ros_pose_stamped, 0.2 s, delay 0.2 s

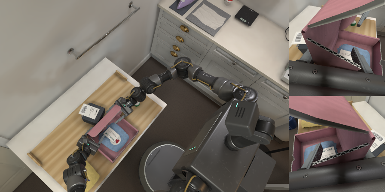R 563 125 1011, 22 85 -47, 97 -16 17, 72. L 563 255 1009, 24 -85 -47, -97 -19 -17, 72. Base. Camera 285 370 2136, 18 -39 -91, -78 -62 11
right_pose: {position: {x: 0.5629, y: 0.1250, z: 1.0108}, orientation: {x: -0.624, y: -0.589, z: -0.435, w: 0.273}}
right_gripper: {position: 0.0717}
left_pose: {position: {x: 0.5626, y: 0.2553, z: 1.0089}, orientation: {x: 0.632, y: -0.578, z: 0.440, w: 0.270}}
left_gripper: {position: 0.0725}
base: {forward: 0.0000, left: 0.0000, turn_left: 0.000}

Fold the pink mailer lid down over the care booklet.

right_pose: {position: {x: 0.5271, y: 0.1239, z: 0.9853}, orientation: {x: -0.566, y: -0.618, z: -0.510, w: 0.194}}
right_gripper: {position: 0.0747}
left_pose: {position: {x: 0.5263, y: 0.2557, z: 0.9836}, orientation: {x: 0.577, y: -0.610, z: 0.509, w: 0.190}}
left_gripper: {position: 0.0759}
